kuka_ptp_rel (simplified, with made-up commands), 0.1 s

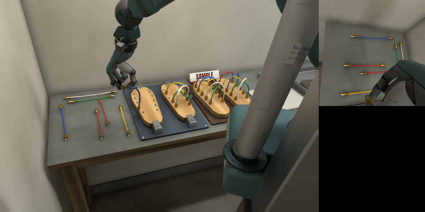R joints -78 34 92 45 -2, 158 523 179, -8 -47 -88, 16 86 -48, 2, tips 17 34 107, 18 56 108, 7 45 62. Torso joints 683. Base. Camera -436 279 612, 77 18 -61, 27 -96 6

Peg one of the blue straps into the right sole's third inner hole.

PTP_REL {A1 1.06, A2 -0.17, A3 0.27, A4 1.96, A5 2.11}
GRIP(0.0)
